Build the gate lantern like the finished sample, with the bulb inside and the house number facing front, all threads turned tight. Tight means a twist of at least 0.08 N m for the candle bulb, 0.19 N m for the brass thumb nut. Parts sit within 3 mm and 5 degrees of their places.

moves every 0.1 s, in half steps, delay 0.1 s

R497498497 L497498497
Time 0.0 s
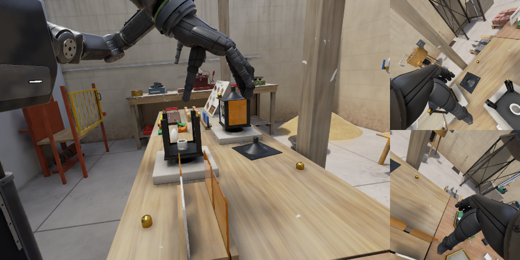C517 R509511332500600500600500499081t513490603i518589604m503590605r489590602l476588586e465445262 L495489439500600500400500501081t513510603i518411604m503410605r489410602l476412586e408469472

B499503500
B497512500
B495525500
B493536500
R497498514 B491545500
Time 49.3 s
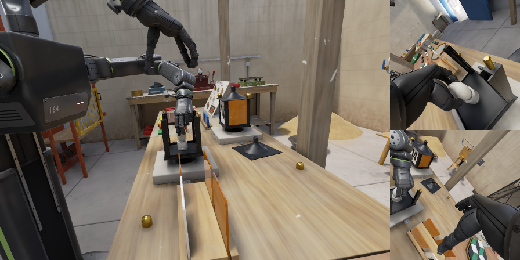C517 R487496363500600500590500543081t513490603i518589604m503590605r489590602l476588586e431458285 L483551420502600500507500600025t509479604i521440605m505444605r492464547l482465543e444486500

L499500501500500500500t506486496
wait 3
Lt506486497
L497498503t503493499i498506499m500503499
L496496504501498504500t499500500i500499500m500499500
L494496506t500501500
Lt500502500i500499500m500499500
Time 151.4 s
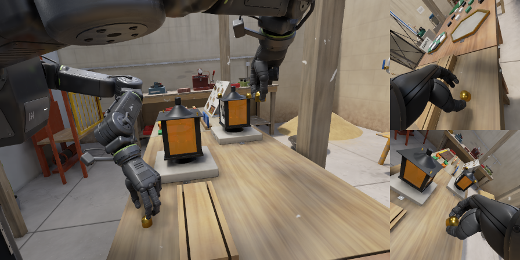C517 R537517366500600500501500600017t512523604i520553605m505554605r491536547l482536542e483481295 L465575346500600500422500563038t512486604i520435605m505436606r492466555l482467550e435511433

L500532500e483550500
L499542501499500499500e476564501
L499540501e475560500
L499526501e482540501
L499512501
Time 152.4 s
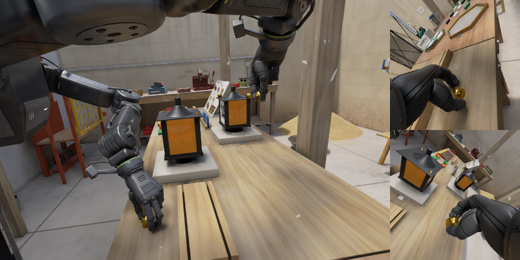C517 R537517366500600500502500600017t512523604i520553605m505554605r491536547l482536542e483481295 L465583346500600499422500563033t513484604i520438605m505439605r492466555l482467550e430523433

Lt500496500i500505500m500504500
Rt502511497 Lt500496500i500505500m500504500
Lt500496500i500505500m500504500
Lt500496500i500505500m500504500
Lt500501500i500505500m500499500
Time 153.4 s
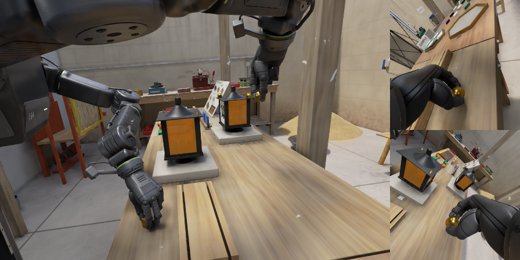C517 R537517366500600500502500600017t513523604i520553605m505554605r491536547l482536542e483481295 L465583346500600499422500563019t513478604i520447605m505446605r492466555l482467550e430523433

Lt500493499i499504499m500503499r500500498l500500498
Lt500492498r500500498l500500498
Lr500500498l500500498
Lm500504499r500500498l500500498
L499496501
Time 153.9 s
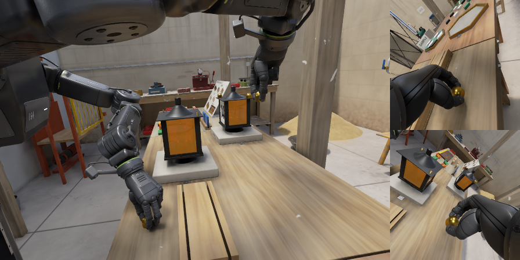C517 R537517366500600500502500600017t513523604i520553605m505554605r491536547l482536542e483481295 L465583346500600499422500563019t513477604i520446606m505446605r492466551l482467546e430523433

L499478501
L499454501500496500500r500499498l500499499
L496420501500492500500
L496394501500486500500
L497376500500482500500t501491498i499505498m500504498r500499499l500499499
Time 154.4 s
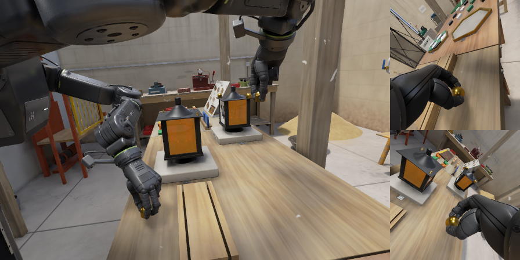C517 R537517366500600500502500600017t513523604i520553605m505554605r491536547l482536542e483481295 L466574346500600499420501560019t513477604i520446606m505446605r492466548l482466544e431520434

L497370500500482500500t501490498i499506498m500505498
L497366500500482500500t501489497l500499499e524426493
L497364500500480500500m500505498r499499499e527390493
L497364500500480500500e524356491
L496366504501478499500e513336488
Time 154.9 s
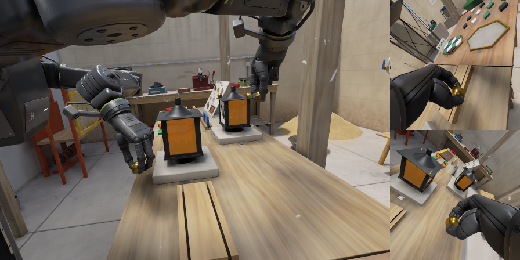C517 R537517366500600500502500600017t513523604i520553605m505554605r491536547l482536542e483481295 L466545346500600499412501548018t513477604i520447605m505446605r491465547l482465543e436505434

L495372518500474500500e494334497
L496382540500466500500e474338511
Ri499494498m500495499 L497410566500460500500e459360526
L496440585501456501500e450382534
L497468600501454501500e443398539
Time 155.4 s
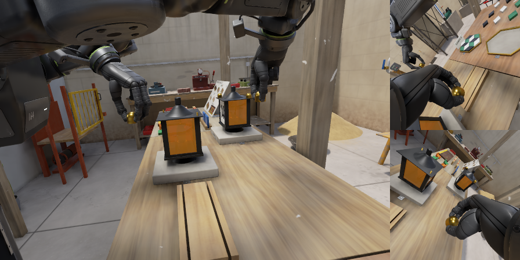C517 R537517366500600500502500600017t513523604i520553605m505554605r491536547l482536542e483481295 L465520354501600500403501525018t513477604i520447605m505446605r491464547l481465543e434470435

L498484607500454500500e436404537
L498494610500454500500e437424538
R494498503499498499500 L498498613500454500500e440438536
R481498518499492499500 L498498613501452501500e446452536
R465500536500484500500 L498500613501452501500e446456530
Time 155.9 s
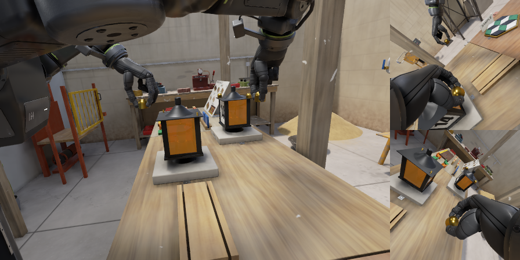C517 R537517366500600500501500600017t513523604i521552605m506554605r491536547l482536542e483481295 L465517377501600500401501490018t513477604i520447605m505446605r491464547l481465543e420450443

R441500560500472500500e507496527 L498500613500452500500e447464529
R424502579500464500500e508496537 L497500612500454500500e450472529
R412500590500458500500e510496548 L495498613501454501500e450472523
R406502596500456500500e512500558 L496498615501454501500e454478522
R406502596500454500500e510504565 L498500613501452501500
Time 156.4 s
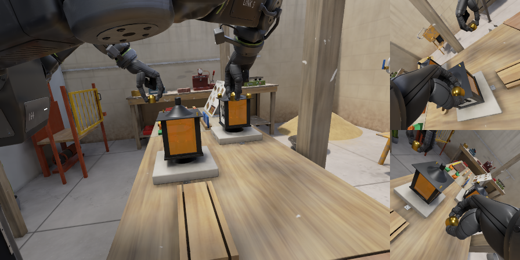C517 R523518381500600500477500597017t513523604i521552605m506554605r491536547l482536542e484480301 L465517402500600500410500456018t513477604i520447605m505446605r491464547l481465543e408441450

R406502596500456500500e509504572 L498500613500452500500
R409502596500456500500e506504581 L497500612501454499500
R412506590500458500500e503504584 L497504606503456500500
R425512575500464500500e499506571 L497514586501464501500
R444520554500474500500 L497528564501474501500
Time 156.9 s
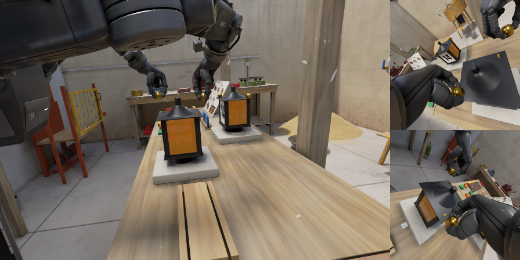C517 R505519401501600499448501585017t513523604i521553605m506554605r491536547l482536542e486481316 L465517424501600500429500430018t513477604i520447605m505446605r491464547l481465543e400441457

R470530529500484500500 L498538535500484500500
R487536510 L498540516
R496526501501498501500 L499528504
hold
Rm499494497
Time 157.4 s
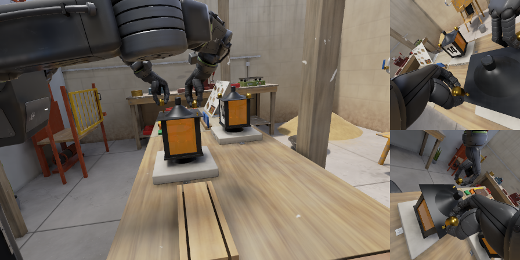C517 R498525408500600499437501578017t513523604i521553605m506554605r491536547l482536542e486484324 L465525433500600500439500421018t513477604i520447605m505446605r491464547l481465543e401445460

hold
Lt500489497m500506497
hold
hold
hold
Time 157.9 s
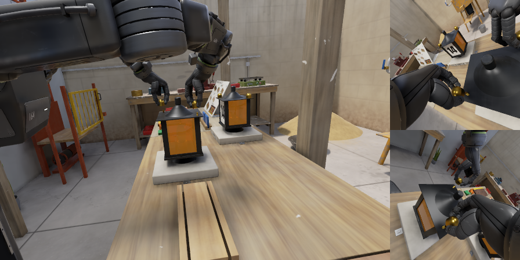C517 R498525408500600500438500578017t513523604i520552605m505553605r491536547l482536542e486484324 L465525433500600500438500421018t512477604i520447605m505447604r491464547l481465543e401445460

R497498497
R499500496 L499498496
R499500496
hold
R497498497
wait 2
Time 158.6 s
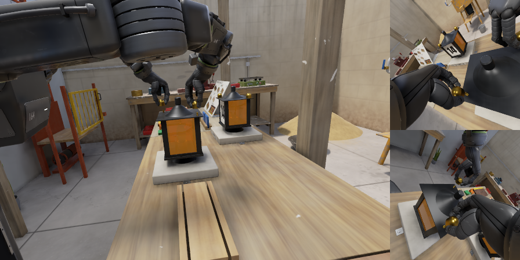C517 R498525408500600500438500578017t513523604i520552605m505553605r491536547l482536542e486484323 L465525432500600500438500421018t512477604i520447605m505447604r491464547l481465543e401445460

hold
R500502497 L501502499
R501506496 L503506497
R501510496 L503510497
R500510497 L503512497503500500500
R500510497501502499500 L501512499
R499510499 L501512499
